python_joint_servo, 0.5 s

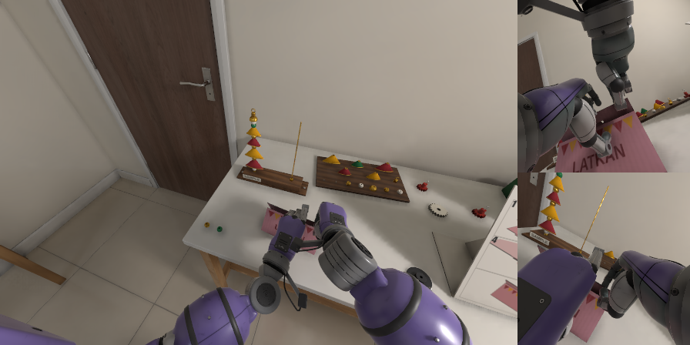R joints 40 30 -50 120 -13 -75 67, 480 -73 82, 32 10 -94, 94 -13 30, 0, tips 18 37 107, 19 50 108, 7 45 63, -10 44 56. L joints 22 13 -45 96 -102 -32 116, 482 -36 82, 82 -30 -49, -50 4 -86, 36, tips 11 -11 113, 16 -80 110, 7 -43 74, -10 -40 66. Torso joints 456. Base. Camera 155 19 566, 70 17 -69, 23 -97 0
right.servo_j([0.697, 0.517, -0.867, 2.101, -0.232, -1.308, 1.177])
right.gripper.move(0.000)
right.move_thumb(0.018, 0.037, 0.107)
right.move_index(0.019, 0.050, 0.108)
right.move_middle(0.007, 0.045, 0.063)
right.move_ring(-0.010, 0.044, 0.056)
left.servo_j([0.382, 0.221, -0.789, 1.680, -1.783, -0.562, 2.025])
left.gripper.move(0.036)
left.move_thumb(0.011, -0.011, 0.113)
left.move_index(0.016, -0.080, 0.110)
left.move_middle(0.007, -0.043, 0.074)
left.move_ring(-0.010, -0.040, 0.066)
torso.move(0.456)
base.move(0.000, 0.000, 0.000)

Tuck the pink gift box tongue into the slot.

right.servo_j([0.622, 0.527, -0.938, 2.092, -0.516, -1.225, 1.286])
right.move_thumb(0.020, 0.057, 0.093)
right.move_index(0.023, 0.033, 0.094)
right.move_ring(-0.010, 0.043, 0.056)
left.servo_j([0.391, 0.225, -0.799, 1.665, -1.802, -0.575, 2.048])
left.gripper.move(0.038)
left.move_thumb(0.013, -0.008, 0.113)
